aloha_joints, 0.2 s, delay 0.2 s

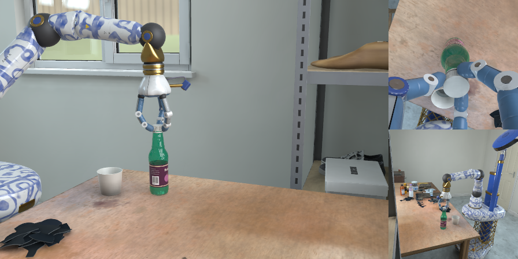R joints -61 41 -57 76 34 80 93, 527 241 949, 2 1 -100, 3 -100 -1, 25, tips 0 -18 144, 25 0 144, -8 17 142. Torso joints 418. Camera 1057 -810 1174, -36 91 -20, 93 37 0
[-1.059, 0.710, -1.000, 1.325, 0.598, 1.393, 1.631, 0.17, 0.000, -0.018, 0.144, 0.025, 0.000, 0.144, -0.008, 0.017, 0.142, 0.418]

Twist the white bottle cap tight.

[-1.047, 0.717, -0.984, 1.320, 0.591, 1.398, 1.583, 0.07, 0.000, -0.002, 0.136, -0.006, -0.005, 0.132, 0.006, -0.002, 0.132, 0.417]
